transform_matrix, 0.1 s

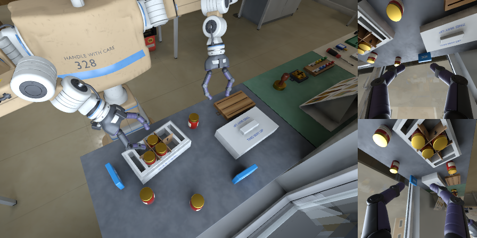R 461 6 252, 36 52 -78, -83 56 0, 55, tips 0 -36 146, 0 35 146. L 436 332 253, 55 -15 -82, 27 96 0, 55, tips 0 36 146, 0 -35 146. Base. Camera 750 -44 741, -49 31 -82, 51 86 2
right matrix: -0.438 -0.826 0.356 0.461 -0.643 0.564 0.519 0.006 -0.629 -0.002 -0.777 0.252; gripper: 0.055; thumb: 0.000 -0.036 0.146; index: 0.000 0.035 0.146
left matrix: -0.790 0.266 0.553 0.436 0.217 0.964 -0.154 0.332 -0.574 -0.001 -0.819 0.253; gripper: 0.055; thumb: 0.000 0.036 0.146; index: 0.000 -0.035 0.146
base: 0.000 0.000 0.000

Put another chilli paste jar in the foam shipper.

right matrix: -0.438 -0.826 0.355 0.462 -0.642 0.564 0.519 0.007 -0.629 -0.001 -0.777 0.229
left matrix: -0.789 0.266 0.553 0.437 0.216 0.964 -0.154 0.333 -0.575 -0.002 -0.818 0.231
